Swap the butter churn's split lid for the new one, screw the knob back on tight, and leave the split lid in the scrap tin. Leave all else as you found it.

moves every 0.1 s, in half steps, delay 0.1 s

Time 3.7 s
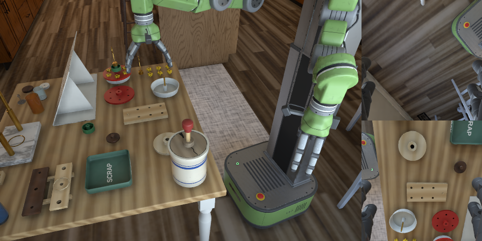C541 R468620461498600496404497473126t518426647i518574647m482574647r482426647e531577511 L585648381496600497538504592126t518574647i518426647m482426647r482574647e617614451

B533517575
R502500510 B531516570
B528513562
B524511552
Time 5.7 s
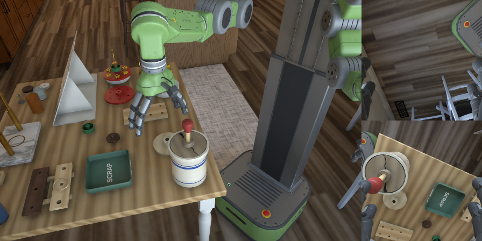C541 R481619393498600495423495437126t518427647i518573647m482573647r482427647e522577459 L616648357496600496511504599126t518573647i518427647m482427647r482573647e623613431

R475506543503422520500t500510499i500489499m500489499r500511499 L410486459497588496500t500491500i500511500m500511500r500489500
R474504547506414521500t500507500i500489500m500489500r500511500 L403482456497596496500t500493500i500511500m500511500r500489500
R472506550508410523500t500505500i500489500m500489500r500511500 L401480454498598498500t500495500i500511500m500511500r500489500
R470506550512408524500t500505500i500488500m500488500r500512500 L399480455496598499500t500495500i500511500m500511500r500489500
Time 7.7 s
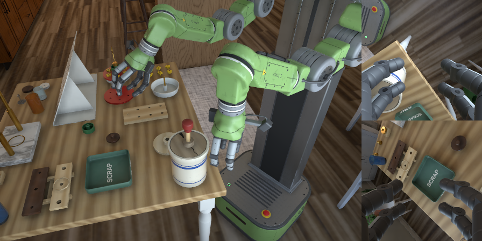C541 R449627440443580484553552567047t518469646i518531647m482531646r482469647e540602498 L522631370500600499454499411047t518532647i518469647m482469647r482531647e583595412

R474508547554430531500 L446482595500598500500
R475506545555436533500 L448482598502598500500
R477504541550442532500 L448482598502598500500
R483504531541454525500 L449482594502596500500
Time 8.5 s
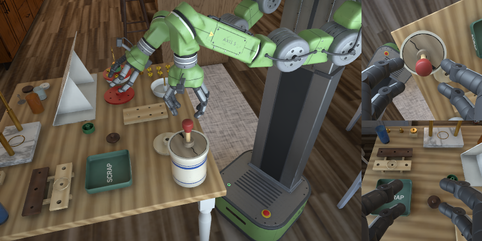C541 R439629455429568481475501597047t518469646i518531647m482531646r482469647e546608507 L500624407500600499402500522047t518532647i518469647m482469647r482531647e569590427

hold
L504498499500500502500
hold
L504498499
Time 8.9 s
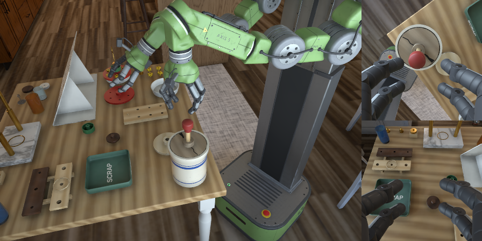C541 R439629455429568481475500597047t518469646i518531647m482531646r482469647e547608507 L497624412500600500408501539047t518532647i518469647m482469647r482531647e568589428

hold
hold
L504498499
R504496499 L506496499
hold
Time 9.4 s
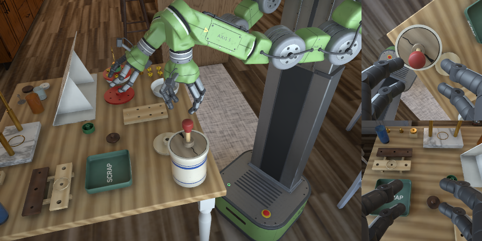C541 R439629455429568481475500597047t518469646i518531647m482531646r482469647e547608507 L498623412500600500408500539047t518532647i518469647m482469647r482531647e568589428

hold
hold
hold
L506512501500518500500t500498500i500501500m500501500r500499500
L508528501500538500500t500491498i500513497m500513497r500487497e506520501
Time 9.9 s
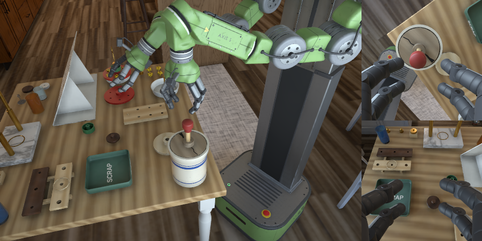C541 R439629455429568481475500597047t518469646i518531647m482531646r482469647e547608507 L498623412500600500408500538047t518532647i518469647m482469647r482531647e568589428

L513540502500552500500t500497500i500503500m500503500r500497500e514526502
L513544502500558502500t500494499i500509498m500509498r500491498
L511544502500552502500t500501501i500497501m500497501r500503501
L508542501500540500500
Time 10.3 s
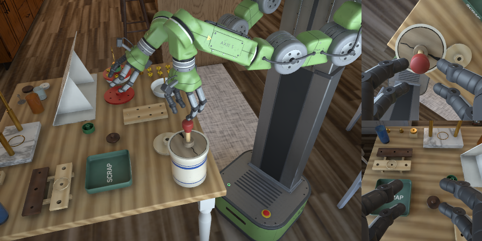C541 R439629455429568481475500597047t518469646i518531647m482531646r482469647e546608507 L499630412500600500422500563035t518526646i518475646m482475646r482525646e571594429

L506540501500522500500
L504538501500510500500
L504534501
R504498501 L502526502
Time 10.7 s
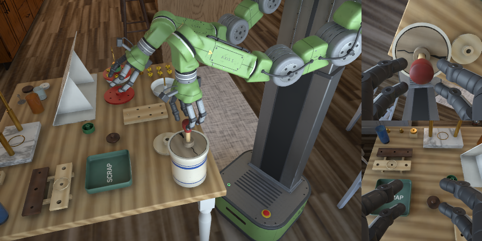C541 R439629455429568481475500597047t518469646i518531647m482531646r482469647e546608507 L500639413500600500440500580037t518527647i518474646m482474646r482526646e571604429

L504514499
hold
hold
L502500502
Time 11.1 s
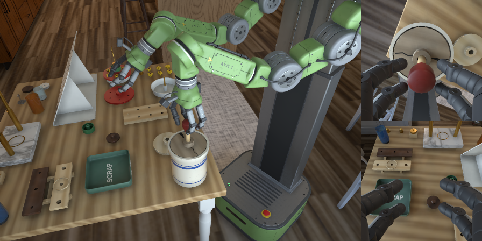C541 R439629455429567481475500597047t518469646i518531647m482531646r482469647e547608507 L500644413500600500441500581038t518527647i518473646m482473646r482527646e571608429

hold
hold
Lt500497500i500503500m500503500r500497500
Lt500495500i500505500m500505500r500495500
L504498499t500495500
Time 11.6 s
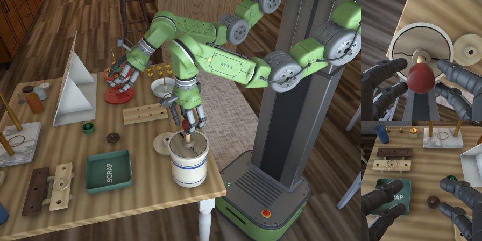C541 R439629455429568481475500597047t518469646i518531647m482531646r482469647e547608507 L500644413500600500441500580037t518526647i518474646m482474646r482526646e571608429

Lt500495500i500505500m500505500r500495500
Lt500495500i500505500m500505500r500495500
Lt500495500i500505500m500505500r500495500
Lt500495500i500505500m500505500r500495500
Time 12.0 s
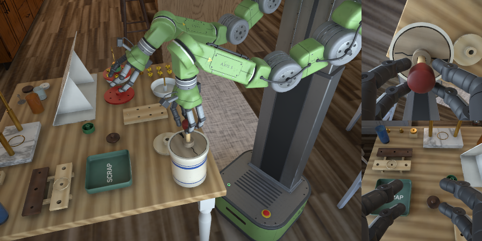C541 R439629455429568481475500597047t518469646i518531647m482531646r482469647e547608507 L500644413500600500441500580025t518520647i518479646m482479646r482521646e571608429

Lt500495500i500505500m500505500r500495500
Lt500495500i500505500m500505500r500495500
Lt500499499i500501499m500502499r500498499
Lt500493497i500511496m500511496r500489496
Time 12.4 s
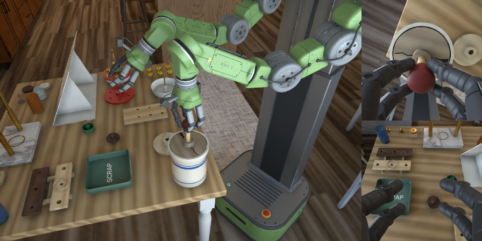C541 R439629455429568481475500597047t518469646i518531647m482531646r482469647e547608507 L500644413500600500441500580015t518515647i518484647m482483647r482516647e571608429

Lt500486493i500520490m500521490r500480490
Lt500482491i500525487m500526487r500475487
Li500523488m500524488r500477488
Li500522489m500522489r500478489
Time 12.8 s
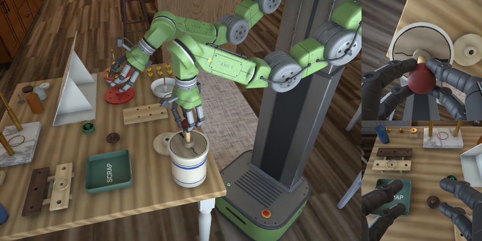C541 R439629455429568481475500597047t518469646i518531647m482531646r482469647e547608507 L500644413500600500441500580009t519512645i518487645m482487645r482513645e571609429

hold
hold
L504504501
L506510501
L506514501
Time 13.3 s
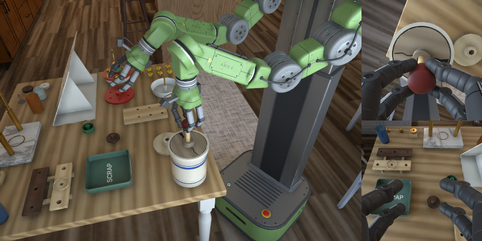C541 R439629455429568481475500597047t518469646i518531647m482531646r482469647e547608507 L500644413500600500441500580009t520512645i518487645m482487645r482513645e571609429

L508518501500496500500
L508518501502474498500
L509518503502444498500
L509518503502416498500
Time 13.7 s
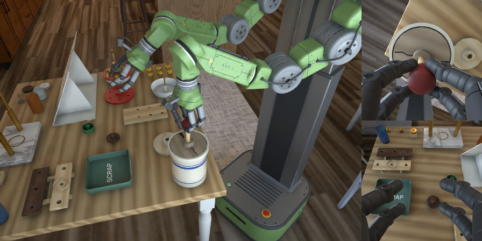C541 R439629455429567481475500597047t518469646i518531647m482531646r482469647e547608507 L500645413499600500431500572008t520512645i518487644m482488645r482512644e571610429

L509518503502396498500
L509518503502386498500
L509518503502382498500
L507516505502384498500
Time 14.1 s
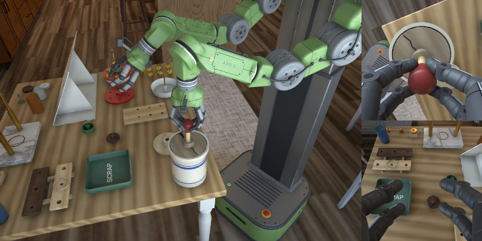C541 R439629455429567481475500597047t518469646i518531647m482531646r482469647e546608507 L500645413499600500400499507008t520511645i518488644m482488644r482513644e572607429

L507516505502384498500
L507516503502384498500
L507516503502384498500
L507516503502384498500
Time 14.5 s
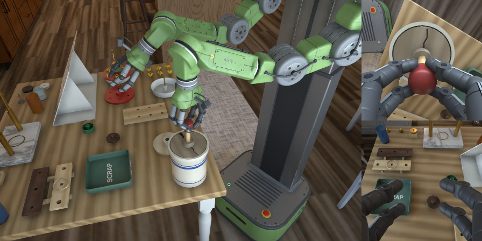C541 R439629455429567481475500597047t518469646i518531647m482531646r482469647e546608507 L500645413499600500428499430008t520511645i518488644m482488644r482513644e573603429

L507516503502384498500
L507516503502384498500
L507516503502384498500
L507516503502384498500
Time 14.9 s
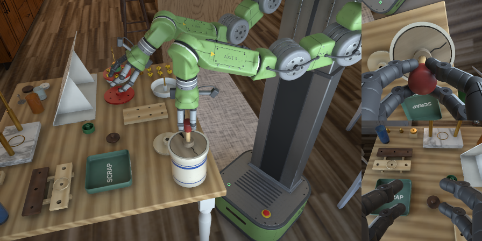C541 R439629455429567481475500597047t518469646i518531647m482531646r482469647e547608507 L500644413499600500504500400008t520511645i518488644m482488644r482513644e574599429

L507516503502384498500
L507516503502384500500
L507516503502384498500
L506516501502384498500e504490499
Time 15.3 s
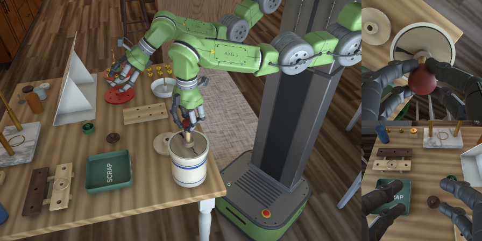C541 R439629455429567481475500597047t518469646i518531647m482531646r482469647e547608507 L500644413499600500577501436007t520511645i518488644m482488644r482513644e575595430

L504516501502384498500e500496500
Re500500500 L504516501502384498500e502492500
L505516503502384498500
L507516503502384500500e504494501
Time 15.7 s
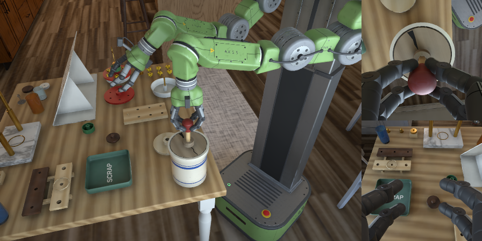C541 R439629455429567481475500597047t518469646i518531647m482531646r482469647e547608507 L500644413500600500599500514007t520511645i518488644m482488644r482513644e575591430

L507516503500386500500
L506516501502386498500
L505516503502384498500e500500500
L504516501502384498500e502508500
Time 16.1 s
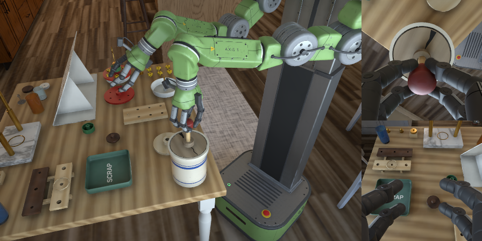C541 R440629455429567481475500597047t518469646i518531647m482531646r482469647e547608507 L500644413499600500557500582007t520511644i518488644m482488644r482513644e576588430

L507516503502392500500e502508502
L507516503500430500500
L507516503500472498500
hold
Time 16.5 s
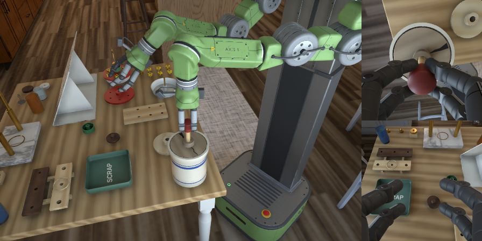C541 R439629455429567481475500597047t518469646i518531647m482531646r482469647e546608507 L500644413499600499499501600007t520511644i518488644m482488644r482513644e576588430

hold
L502500502
L502486500502508500500
Re500498500 L500484500500546500500e496506499
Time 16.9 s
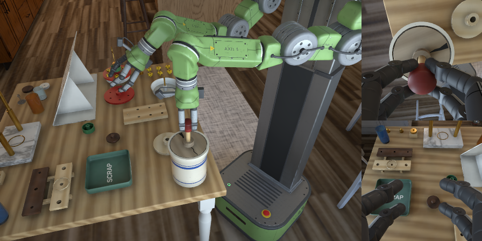C541 R439629455429568481475500597047t518469646i518531647m482531646r482469647e546608507 L500644413500600500498500600008t520511645i518488644m482488645r482513644e576587430

Re500496500 L500488500500586500500e494518499
L502496502500608500500
L502496502500614500500
L502498502500614500500
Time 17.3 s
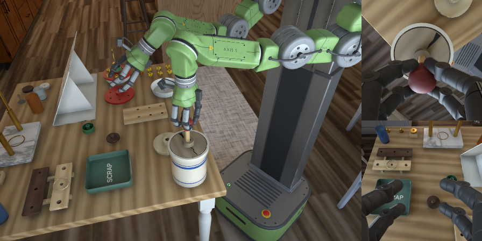C541 R439629455429568481475500597047t518469646i518531647m482531646r482469647e547608507 L500642413500600500548500588006t521510644i518488644m482488644r482513644e575590429

L502498502500612500500
L502498500500612500500
L502500502502614500500
L504500501502614500500
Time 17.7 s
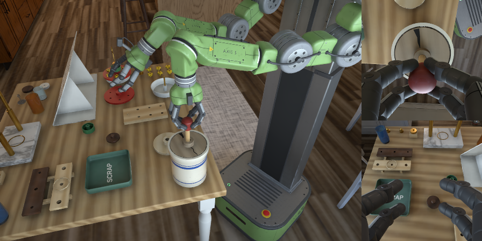C541 R439629455429568481475500597047t518469646i518531647m482531646r482469647e547608507 L500642413500600500599500514006t521510644i518488644m482488644r482513644e574593430

L504498501500614500500
L504498501500612500500
L502498502500612500500
L504498501500614500500
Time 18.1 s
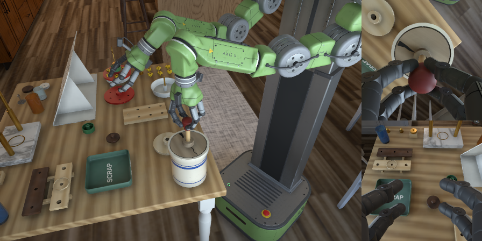C541 R439629455429568481475500597047t518469646i518531647m482531646r482469647e547608507 L500642413500600500577500436006t521510644i518488644m482488644r482513644e574596429

L504498501500614500500
L504498499500612500500
L504498499500612500500
L504498499500614500500
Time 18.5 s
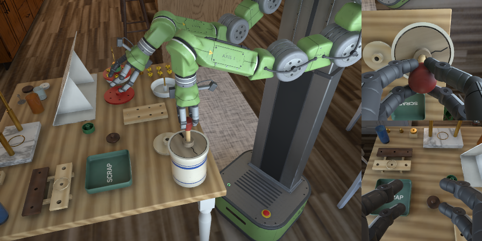C541 R439629455429568481475500597047t518469646i518531647m482531646r482469647e547608507 L500642413500600500516500401006t521510644i518488644m482488644r482513644e573600429

L504500499500614500500e500506498
L504498499500612500500
L504498499500612500500e498500498
L502498500500614502500e500498498
